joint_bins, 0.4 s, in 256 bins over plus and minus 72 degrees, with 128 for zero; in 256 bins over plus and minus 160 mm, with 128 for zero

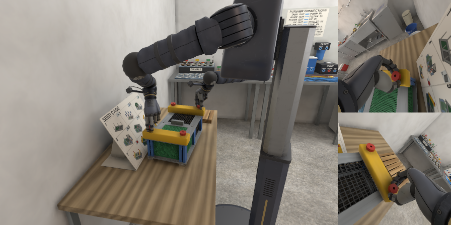R joints -3 39 -48 129 -14 -106 103, 314 -234 181, 0 0 -100, 63 -78 0, 25, tips 15 26 124, 24 66 125, 6 66 125, -11 43 56, -22 41 51. L joints 70 13 -107 75 83 -101 -167, 445 122 181, 0 0 -100, 58 -82 0, 24, tips 14 -27 124, 24 -66 126, 6 -66 125, -10 -43 56, -22 -42 51. Torso joints 909. Base. Camera -69 875 647, 43 -81 -40, -89 -46 -3

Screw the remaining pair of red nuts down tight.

127 136 125 131 129 140 121 87 127 120 129 128 133 129 128 134 129 128 128 128 128 128 128 126 130 133 124 133 128 138 86 128 136 129 129 121 129 128 122 129 128 128 128 128 128 128 128 128 128 128
